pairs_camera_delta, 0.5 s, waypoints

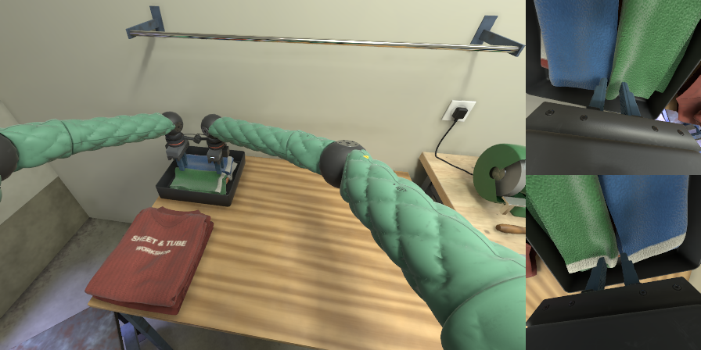R -181 -28 1019, 0 72 69, 15 -69 71, 26. L -342 -41 1034, 0 72 70, -15 69 -71, 24. Base. Head 0 41. Camera 1532, 0 -75 -67

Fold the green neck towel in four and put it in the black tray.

R: position x=-2 y=-19 z=-35 rotation rx=+6.7 ry=+0.9 rz=-0.9 grip=+2 | L: position x=-2 y=-22 z=-34 rotation rx=+6.7 ry=+0.8 rz=-0.9 grip=+5 | base forward=+0 left=+0 turn_left=+0.0 | head pan=+0.2 tilt=+0.1
